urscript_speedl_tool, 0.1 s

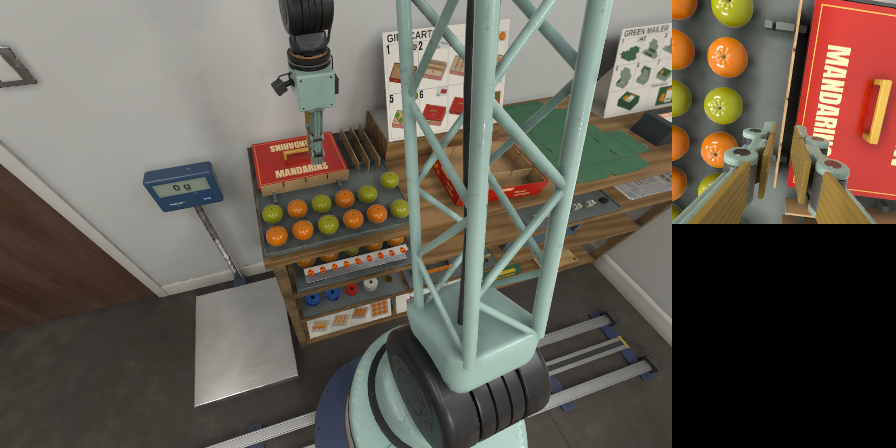R -56 505 639, 0 100 0, -27 0 96, 19. Camera 640, 0 79 61, 100 0 0

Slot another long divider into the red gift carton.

speedl(in_tool([0.069, -0.002, 0.078, 0.00, 0.00, 0.00]), a=5)
rq_move(227)
